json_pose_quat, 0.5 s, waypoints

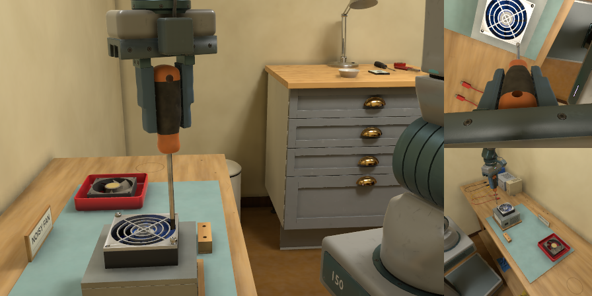R 429 -50 287, -1 0 -100, -97 -24 1, 32. Camera 504 438 408, -27 -91 -30, -96 28 0
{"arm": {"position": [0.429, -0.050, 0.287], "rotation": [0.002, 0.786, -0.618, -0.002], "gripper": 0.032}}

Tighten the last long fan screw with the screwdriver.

{"arm": {"position": [0.428, -0.049, 0.274], "rotation": [0.001, 0.786, -0.618, 0.002], "gripper": 0.022}}
